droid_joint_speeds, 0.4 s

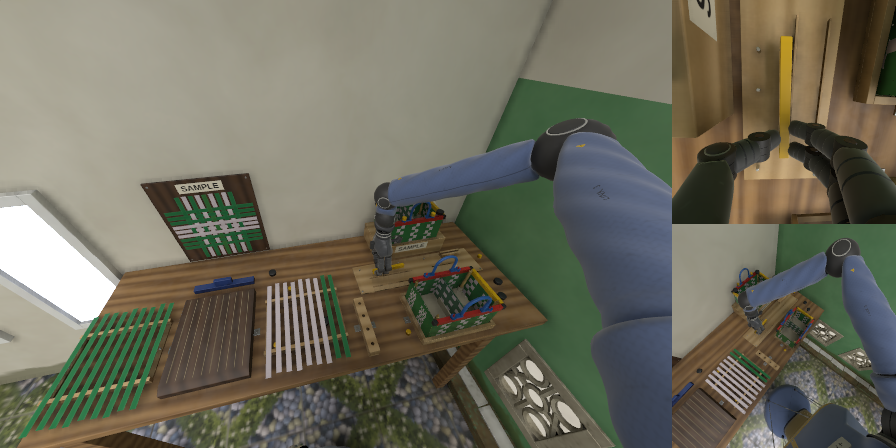R joints 97 26 -127 93 -59 8 -37, 766 -164 57, -8 -2 -100, -97 -24 9, 7, tips 0 -15 176, 15 14 178, -15 16 177. Torso joints 802. Base. Camera 143 -2 828, 76 3 -65, 4 -100 0

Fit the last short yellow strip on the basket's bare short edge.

[0.05, 0.04, 0.07, 0.05, -0.09, 0.02, 0.24, 1.00, 0.000, 0.000, 0.000, 0.000, 0.000, 0.000, 0.000, 0.000, 0.000, 0.000, 0.000, 0.000, 0.000]
